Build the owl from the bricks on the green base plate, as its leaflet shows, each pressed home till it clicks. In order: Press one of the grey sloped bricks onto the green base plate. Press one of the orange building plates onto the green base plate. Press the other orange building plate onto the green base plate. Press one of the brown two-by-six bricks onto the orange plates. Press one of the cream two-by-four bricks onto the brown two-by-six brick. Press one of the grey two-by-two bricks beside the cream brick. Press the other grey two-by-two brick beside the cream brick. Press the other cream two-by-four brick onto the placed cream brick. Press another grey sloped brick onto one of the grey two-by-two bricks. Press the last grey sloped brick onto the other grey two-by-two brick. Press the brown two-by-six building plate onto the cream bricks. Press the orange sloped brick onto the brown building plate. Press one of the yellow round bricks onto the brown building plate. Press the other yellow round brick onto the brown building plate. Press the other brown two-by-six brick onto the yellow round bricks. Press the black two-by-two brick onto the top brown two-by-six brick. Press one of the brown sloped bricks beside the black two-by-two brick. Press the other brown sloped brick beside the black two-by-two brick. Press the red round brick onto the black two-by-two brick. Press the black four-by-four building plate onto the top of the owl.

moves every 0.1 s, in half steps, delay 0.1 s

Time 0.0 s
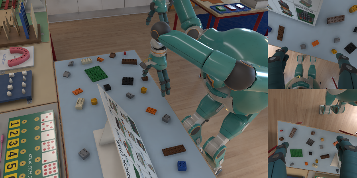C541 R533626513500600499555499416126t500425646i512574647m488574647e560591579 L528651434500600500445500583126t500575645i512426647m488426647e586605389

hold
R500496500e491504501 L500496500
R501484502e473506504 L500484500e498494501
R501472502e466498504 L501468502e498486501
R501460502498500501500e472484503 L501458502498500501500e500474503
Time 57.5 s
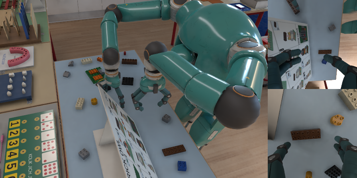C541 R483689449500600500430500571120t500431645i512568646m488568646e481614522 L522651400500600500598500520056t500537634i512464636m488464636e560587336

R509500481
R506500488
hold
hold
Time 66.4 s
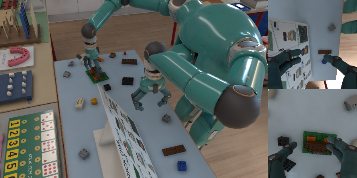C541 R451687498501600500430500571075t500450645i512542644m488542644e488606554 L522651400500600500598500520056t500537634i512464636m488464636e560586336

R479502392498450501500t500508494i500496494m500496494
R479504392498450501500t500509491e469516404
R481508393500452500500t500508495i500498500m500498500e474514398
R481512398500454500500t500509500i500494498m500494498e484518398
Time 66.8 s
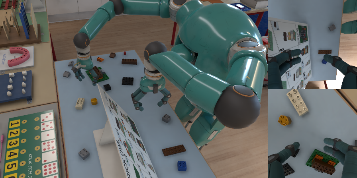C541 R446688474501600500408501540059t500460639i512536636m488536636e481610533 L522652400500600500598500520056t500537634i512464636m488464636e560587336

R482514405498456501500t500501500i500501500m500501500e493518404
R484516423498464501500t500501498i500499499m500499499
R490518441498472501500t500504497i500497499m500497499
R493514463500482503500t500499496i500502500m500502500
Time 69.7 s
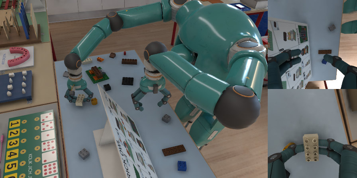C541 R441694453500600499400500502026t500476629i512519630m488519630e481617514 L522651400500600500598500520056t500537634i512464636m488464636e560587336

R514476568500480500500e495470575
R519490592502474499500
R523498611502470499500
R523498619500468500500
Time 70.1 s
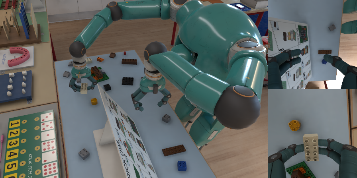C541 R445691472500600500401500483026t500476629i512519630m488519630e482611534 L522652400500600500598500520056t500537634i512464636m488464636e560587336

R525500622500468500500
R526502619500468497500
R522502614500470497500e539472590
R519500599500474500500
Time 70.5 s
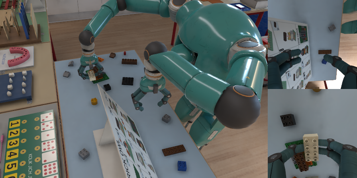C541 R451691499500600500408500460026t500476629i512519630m488519630e490606557 L522652400500600500598500520056t500537634i512464636m488464636e560587336

R518500580500478500500
R511500553502486499500
R505500531502492499500
R502500513
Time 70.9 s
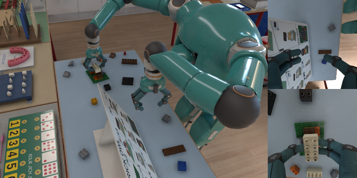C541 R454691512500600500414500449026t500476629i512519630m488519630e496603566 L522651400500600500598500520056t500537634i512464636m488464636e560587336

hold
hold
R502506499
R502510496499500498500
R500510497
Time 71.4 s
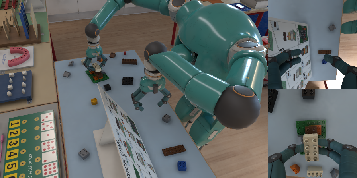C541 R455692512501600500414501449026t500476629i512519630m488519630e496604567 L522651400500600500598500520056t500537634i512464636m488464636e560587336

R500506500498502501500
hold
R500500500500500500500
hold
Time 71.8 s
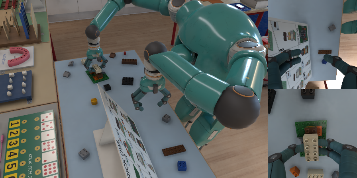C541 R455693512501600499414500450026t500476629i512519630m488519630e496604567 L522651400500600500598500520056t500537634i512464636m488464636e560587336

hold
R500502500
R500504500
R498506501
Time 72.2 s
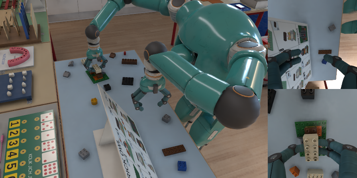C541 R454693512501600499414500449026t500476629i512519630m488519630e496604566 L522652400500600500598500520056t500537634i512464636m488464636e560587336

R498506501
R500506503
R500506503
R500514503
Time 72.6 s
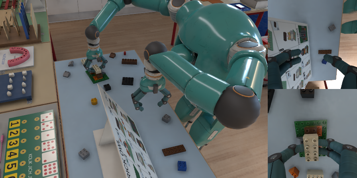C541 R454694512501600499414500449026t500476629i512519630m488519630e496605566 L522651400500600500598500520056t500537634i512464636m488464636e560587336

R500522503
R501530502
R502534503500500500500
R502528503496500505500
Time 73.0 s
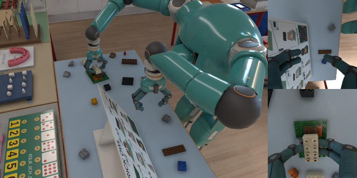C541 R454695512500600499414500449026t500475628i512518629m488518629e496606566 L522652400500600500598500520056t500537634i512464636m488464636e560587336

R502528503494500509500
R504526502
hold
hold
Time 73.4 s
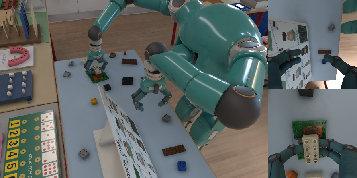C541 R454696512495600496414494450025t500476627i512518628m488518628e497605568 L522652400500600500598500520056t500537634i512464636m488464636e560587336

R502514503503500493500t500509497i500493498m500493498
R501504502506500488500t500500501i500499500m500499500
R501502502506500491500t500498499i500501500m500501500
Rt500497499i500503500m500503500
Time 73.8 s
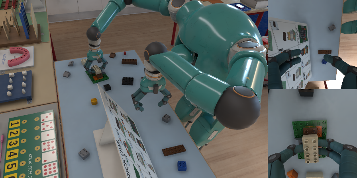C541 R454695512500600499414499450027t500474628i512518629m488518629e495606566 L522652400500600500598500520056t500537634i512464636m488464636e560587336

Rt500497500i500504500m500504500
Rt500494502i500509501m500509501
R500498500t500496502i500509501m500509501
Rt500499501i500507501m500507501
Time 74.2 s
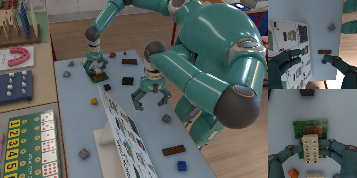C541 R454696512500600500414500449038t500469628i512524629m488524629e496606566 L522651400500600500598500520056t500537634i512464636m488464636e560587336

Ri500503501m500503501
hold
hold
hold
R499490498500506500500t500497501i500504501m500504501
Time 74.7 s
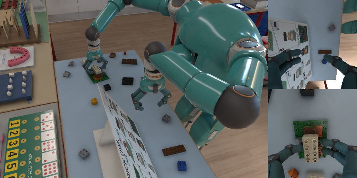C541 R454695512500600500414500449043t500469629i512529630m488529630e496606566 L522651400500600500598500520056t500537634i512464636m488464636e560587336

R495476496500516500500t500494505i500507506m500507506
R490456493500532500500e498476497
R486440490500546500500i500504504m500504504
R479430488500562500500
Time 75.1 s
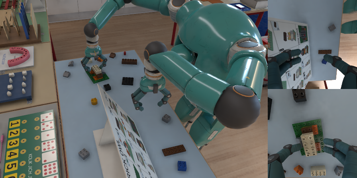C541 R452686511500600499404500470055t500464634i512536636m488536636e495601566 L522651400500600500598500520056t500537634i512464636m488464636e560587336

R476434487500576497500
R472452485500584500500
R471472484500586500500
R471486484502586499500t500499501e484496474
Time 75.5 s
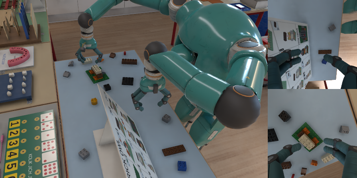C541 R446675508500600499405500531055t500463634i512536636m488536636e493599563 L522651400500600500598500520056t500537634i512464636m488464636e560587336

R473496483502586499500
R473500483500586500500
R473502483500586500500
R471500484500584500500
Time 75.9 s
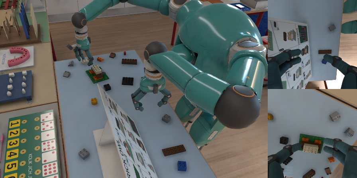C541 R440675504500600500444500583056t500463635i512536636m488536636e490600557 L522652400500600500598500520056t500537634i512464636m488464636e560587336

R471502484500580500500
R478506486500568500500e487502475
R483510490500554500500
R488516494500538500500
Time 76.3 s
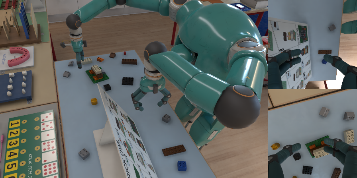C541 R435676501500600499493501600056t500463635i512536636m488536636e487601552 L522651400500600500598500520056t500537634i512464636m488464636e560587336

R494520495500524500500
R496514498
hold
hold
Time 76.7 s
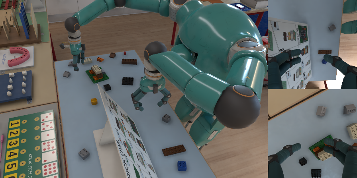C541 R433678500500600499503501600056t500463635i512536636m488536636e486602550 L522651400500600500598500520056t500537634i512464636m488464636e560587336

hold
B500500503
B500500511
B500500522
B500500533
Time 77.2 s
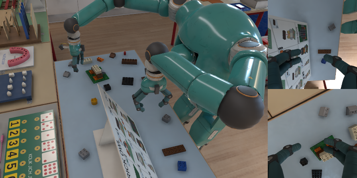C541 R432678495500600499500501600056t500463635i512536636m488536636e484602547 L524651398500600500597500523056t500537634i512464636m488464636e565587335

B500500543
B500500552
B500500561
B500500568
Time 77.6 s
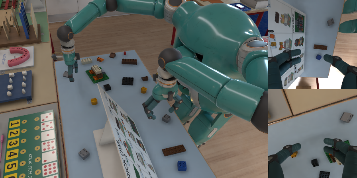C541 R430678470500600499484501599056t500463635i512536636m488536636e472602529 L536651388500600500592500538056t500537634i512464636m488464636e585587332

B500500572
B500500575
B500500576
B500500576
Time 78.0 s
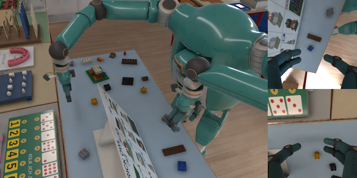C541 R434678432500600500462501593056t500463635i512536636m488536636e461602500 L555652377500600500581500558056t500537634i512464636m488464636e616587334

B500500574
B500500571
B500500565
B500500558
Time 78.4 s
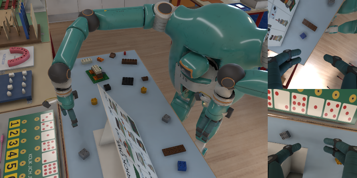C541 R445678399500600500443500582056t500463635i512536636m488536636e457602470 L576652371500600500567500574056t500537634i512464636m488464636e645587343

B500500549
B500500540
B500500530
B500500519
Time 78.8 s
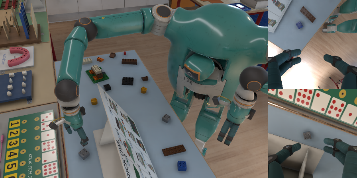C541 R455678380500600500433500574056t500463635i512536636m488536636e458602453 L588652369500600500557500582056t500537634i512464636m488464636e660587350

hold
hold
hold
hold
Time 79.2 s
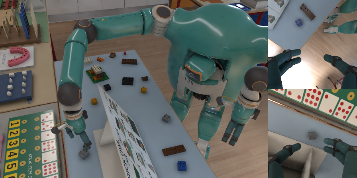C541 R456678379500600500432500573056t500463635i512536636m488536636e458602451 L589652369500600500556500583056t500537634i512464636m488464636e661587351

hold
R502508499
R502516496
R504532492500498500500
R506544491
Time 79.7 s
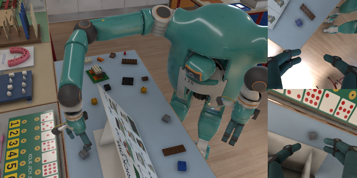C541 R456681378500600500432501573056t500463635i512536636m488536636e459605450 L589651369500600500556500583056t500537634i512464636m488464636e661587351

R505550494500498500500
R502548496
R500536497
R500522500
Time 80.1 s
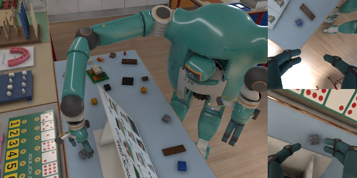C541 R457691377500600500431500572056t500463635i512536636m488536636e460610448 L589652369500600500556500583056t500537634i512464636m488464636e661587351

R500510500
hold
hold
hold
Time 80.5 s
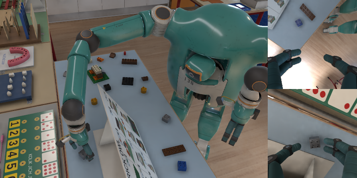C541 R457693377500600500431500572056t500463635i512536636m488536636e460611448 L589651369500600500556500583056t500537634i512464636m488464636e661587351

R500504507500492500500t500506495i500495495m500495495
R501510512500486500500
R499520513500486500500t500504495i500495495m500495495
R500528510500488500500t500501498i500496498m500496498
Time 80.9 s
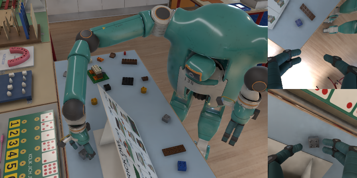C541 R457696379500600500425500566046t500468630i512531631m488531631e460612449 L589651369500600500556500583056t500537634i512464636m488464636e661587351

R501530504i500496499m500496499
R500530500t500501500i500495500m500495500
R500522500t500502500i500495500m500495500
R500512500t500503500i500495500m500495500
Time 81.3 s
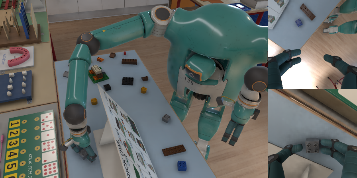C541 R457702379500600500423500564040t500469629i512526630m488526630e460615449 L589652369500600500556500583056t500537634i512464636m488464636e661587351

Rt500507500i500495500m500495500
Ri500495500m500495500
Ri500495500m500495500
Rt500503500i500495500m500495500
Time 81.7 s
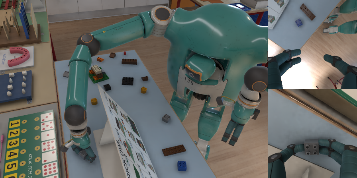C541 R457702379500600500423500564029t500475630i512521631m488521631e460615449 L589651369500600500556500583056t500537634i512464636m488464636e661587351

Rt500501499i500498499m500498499
R500498500t500508496i500494497m500494497
R500490500t500515492i500489494m500489494
R500476500t500516492i500488494m500488494e497480502
R500454500t500517492i500485494m500486494
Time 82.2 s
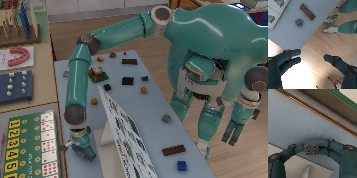C541 R457700379500600500423500564026t500476629i512519630m488519630e460613449 L589651369500600500556500583056t500537634i512464636m488464636e661586351

R500432500m500485494
R501412502
R501394502
R501386502
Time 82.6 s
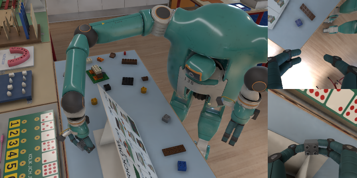C541 R457681379500600499424501565026t500476629i512519630m488519630e458604452 L589652369500600500556500583056t500537634i512464636m488464636e661586351

R500386503e497442510
R501386504500496500500
R503386508500492500500
R510388525502480499500
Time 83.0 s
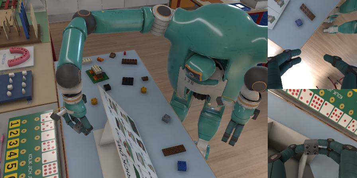C541 R457656380500600499422501562026t500476629i512519630m488519630e457592455 L589652369500600500556500583056t500537634i512464636m488464636e661586351

R520390545503464500500
R533404567500446500500
R548422581500428500500
R562446586500416500500e496468570
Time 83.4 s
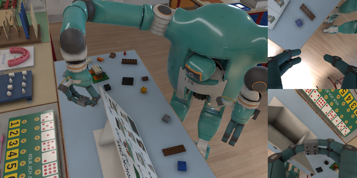C541 R465634394500600499404500527026t500476629i512519630m488519630e456583468 L589652369500600500556500583056t500537634i512464636m488464636e661586351

R572468581502410499500e498476563
R583488571502408499500e499486547
R591498563502408499500e502490530
R599506550502408499500
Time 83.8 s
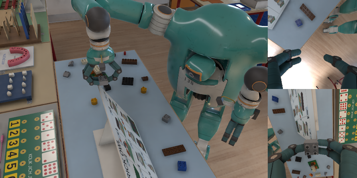C541 R483630410500600499409500460026t500476629i512519630m488519630e456579479 L589651369500600500556500583056t500537634i512464636m488464636e661587351

R601516538502410499500
R595538526502422499500
R579556515502438499500
R556570507502458499500
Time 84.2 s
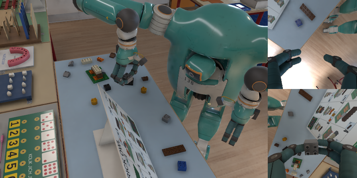C541 R503637416500600500447500415026t500476629i512519630m488519630e456581473 L589652369500600500556500583056t500537634i512464636m488464636e661587351

R536572502500476497500
R517558500500488497500
R504536499
R500516500
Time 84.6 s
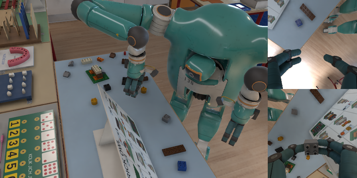C541 R508649416501600501458501409026t500476629i512519630m488519630e455587469 L589651369500600500556500583056t500537634i512464636m488464636e661587351

hold
hold
hold
B498498496
B495493490
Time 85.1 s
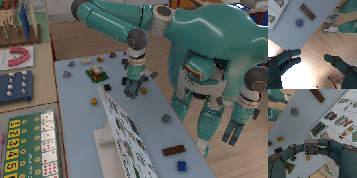C541 R508650417501600501457501410026t500476629i512519630m488519630e455587470 L589652369500600500556500583056t500537634i512464636m488464636e661586351

B492488483
B488484477
B484480471
B482476465
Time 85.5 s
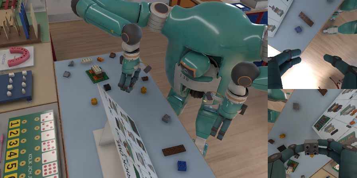C541 R501650430501600501451501413026t500476629i512519630m488519630e452587487 L578652377500600500561500579056t500537634i512464636m488464636e649587354

B479473460
B477470456
B475468453
B473466450
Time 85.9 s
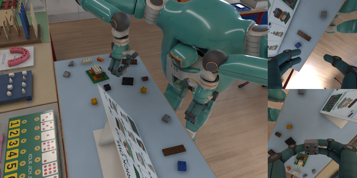C541 R490650458501600500440501420026t500476629i512519630m488519630e449587520 L560652395500600500571500570056t500537634i512464636m488464636e627587363

B473465449
B473465448
B472465448
B473466449
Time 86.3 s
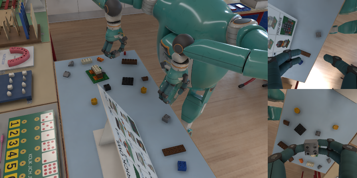C541 R482650492501600500428501431026t500476629i512519630m488519630e452587561 L541652420500600500582500558056t500537634i512464636m488464636e602587377

B474467451
B476469454
B478472458
B480475463
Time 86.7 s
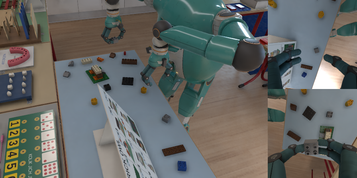C541 R480650524501600500419501442026t500476629i512519630m488519630e459587596 L528651444500600500589500545056t500537634i512464636m488464636e582587392

R502500499501500502500 B483478468
B486482473
B490486479
B493490487
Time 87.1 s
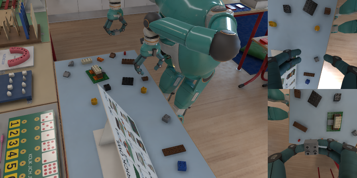C541 R481650544500600500414500449026t500476629i512519630m488519630e467587616 L522651459500600500593500538056t500537634i512464636m488464636e571587403

B497495494
hold
hold
hold
